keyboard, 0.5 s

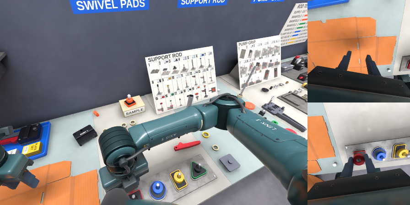R -72 454 156, 1 100 0, 88 -1 48, 32. L -365 427 150, -1 100 1, 100 0 5, 44. Base. Camera 540, 0 65 76, 100 0 0

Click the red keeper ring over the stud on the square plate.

R> d10 f32 s18 x10
